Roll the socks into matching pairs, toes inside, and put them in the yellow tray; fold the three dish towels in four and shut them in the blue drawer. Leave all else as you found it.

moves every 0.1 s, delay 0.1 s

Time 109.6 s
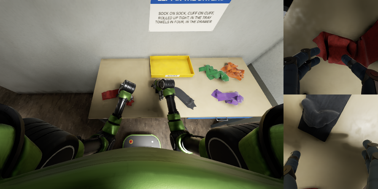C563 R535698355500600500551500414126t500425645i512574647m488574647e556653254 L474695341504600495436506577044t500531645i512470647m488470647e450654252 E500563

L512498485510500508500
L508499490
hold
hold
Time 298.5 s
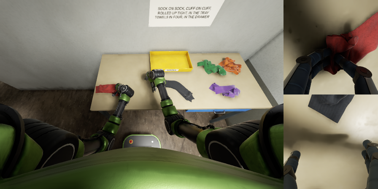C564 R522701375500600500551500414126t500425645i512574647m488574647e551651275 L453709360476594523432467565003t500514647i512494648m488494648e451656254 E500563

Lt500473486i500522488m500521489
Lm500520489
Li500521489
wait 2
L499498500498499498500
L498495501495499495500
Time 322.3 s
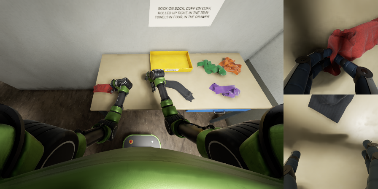C564 R522701375500600500551500414126t500425645i512574647m488574647e551651275 L442708369467593516417463541001t500514646i512495647m488496647e454653269 E500563

L503488503492496483500
L504487503492495481500
L503487502492494480500
L503486502493492480500
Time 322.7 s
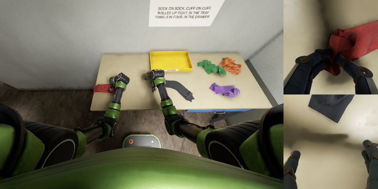C563 R518698375500600500551500414126t500425645i512574647m488574647e547648276 L438703369482598508410480539001t500514646i512495647m488496647e449649272 E500563

L502486501493491480500
L502487501493491480500
L502488501494491479500
L501489501494491479500
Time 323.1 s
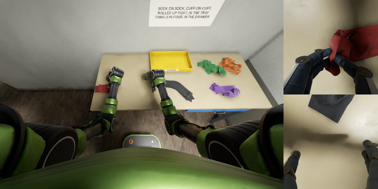C563 R518698375500600500551500414126t500425645i512574647m488574647e547648275 L440699370503600500405503532001t500514646i512494647m488496647e447648278 E500563

L500492501494491479500
L499494500494491479500
L497496500495491479500
L495497500496491479500
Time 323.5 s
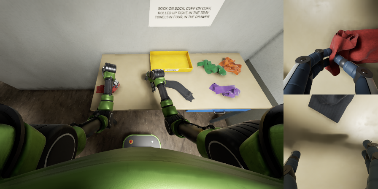C563 R518698375500600500551500414126t500425645i512574647m488574647e547648275 L440696370525597495406526522001t500513645i512494647m488496647e444646283 E500563

L492498500497491479500
L489499500498492479500
L487499500498492479500
L486499500498492478500
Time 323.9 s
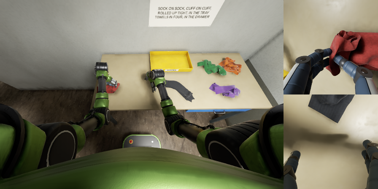C563 R518698375500600500551500414126t500425645i512574647m488574647e547648275 L439696370547588495413547512001t500513645i512494647m488496647e439644285 E500563

L486499500498491478500
L485500499498491479500
L484502499499491480500
L483503499500491481500
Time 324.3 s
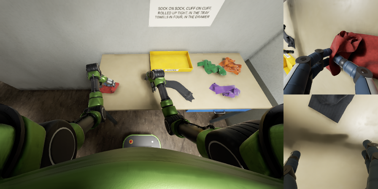C563 R518698375500600500551500414126t500425645i512574647m488574647e547648275 L435696370568573498427568502001t500513645i512494647m488496648e432642287 E500563

L482506498501491482500
L483508498501492484500
L485510498501493487500
L489511499500495492500
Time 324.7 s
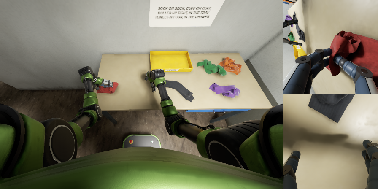C563 R518698375500600500551500414126t500425645i512574647m488574647e547648275 L430697371581559505442581496000t500512645i512494647m488495648e426641288 E500563

L493511499
L497510499500498498500
hold
hold
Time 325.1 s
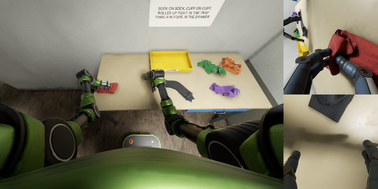C563 R518698375500600500551500414126t500425645i512574647m488574647e547648275 L427700371584554508446584494000t500512645i512494647m488495648e425640289 E500563

L500500499
hold
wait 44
L500498499
L499497498
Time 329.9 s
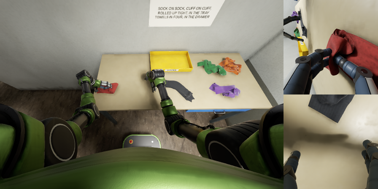C563 R518698375500600500551500414126t500425645i512574647m488574647e547648275 L427701371584554509447584494000t500512645i512494647m488495648e424640289 E500563

L497495498500499500500
L495495498
L493495498500498500500
L492496498
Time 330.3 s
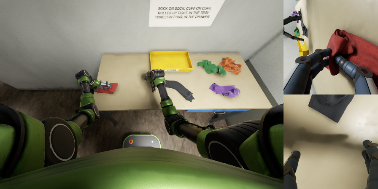C563 R518698375500600500551500414126t500425645i512574647m488574647e547648275 L426700370584554509447584494000t500512645i512494647m488495648e424640289 E500563

L492498499
L492500499500499500500
L493502499500498500500
L494503498
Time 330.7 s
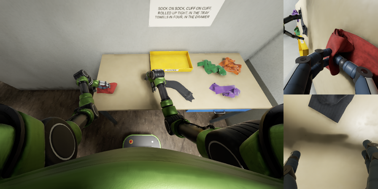C563 R518698375500600500551500414126t500425645i512574647m488574647e547648275 L423700370584554510447584493000t500512645i512494647m488495648e423640289 E500563

L495503498
L496503498
hold
hold
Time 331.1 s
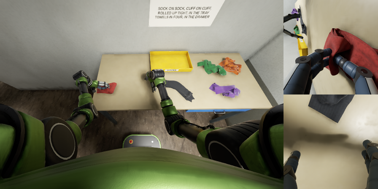C563 R518698375500600500551500414126t500425645i512574647m488574647e547648275 L421701370584553512447584492000t500512645i512494647m488495648e422639289 E500563

hold
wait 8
L501499499499500506500t500478489i500518491m500519490
L502499499499500511500t500485494i500510495m500510494
L503498499498500516500t500495499i500500498m500499498
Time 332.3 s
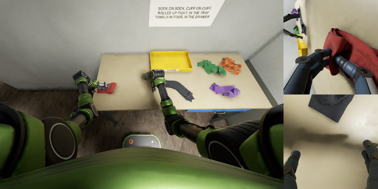C563 R518698375500600500551500414126t500425645i512574647m488574647e547648275 L421702370583554512446584492000t500512645i512494647m488495648e422639289 E500563

L504498499498501517500t500499501i500495500m500494499
L504498499498501518500i500495499m500495499
L504498500498501518500m500496499
L504499500497501520500i500498499
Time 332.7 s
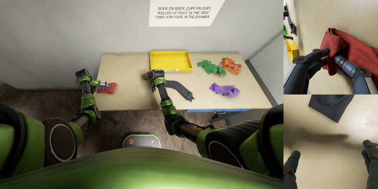C563 R518698375500600500551500414126t500425645i512574647m488574647e547648275 L422702370573568510433573491005t500512646i512490647m488490647e426642287 E500563

L504499499497501521500m500500499
L504499499497501523500t500500499i500501500m500501500
L504499499497501523500
L504500500497501524500
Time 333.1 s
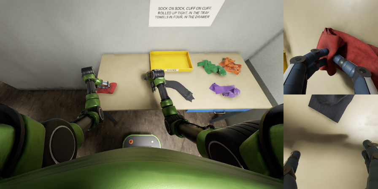C563 R518698375500600500551500414126t500425645i512574647m488574647e547648275 L422702370556582507418557490007t500512646i512488646m488488646e431643285 E500563

L504500500497501523500
L505500500498501524500m500501500
L505500500498501523500
L505500500498501524500m500501500
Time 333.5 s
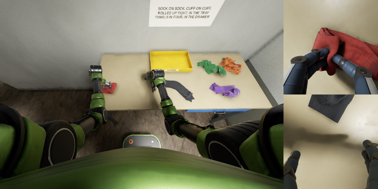C563 R518698375500600500551500414126t500425645i512574647m488574647e547648275 L422703370534594503407534489006t500512645i512489646m488489647e436644285 E500563

L505500500498501522500
L504501499498501517500m500501500
hold
L501500499
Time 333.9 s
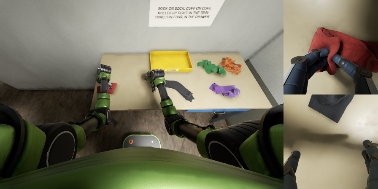C563 R518698375500600500551500414126t500425645i512574647m488574647e547648275 L423703370511599501401511490006t500512645i512489646m488489647e441644285 E500563

hold
Li500501500
Li500501501
Lt500501500i500499501m500499500
Lt500511501i500489501m500489500
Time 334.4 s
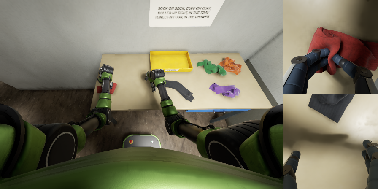C563 R518698375500600500551500414126t500425645i512574647m488574647e547648275 L423703370507600500401507490005t500512645i512489647m488489647e442644285 E500563

L499500499500500501500t500521500i500478500m500478500
L497500499t500517500i500475499m500479500
L497499499500500502500i500478499m500488500
L497499499i500485499
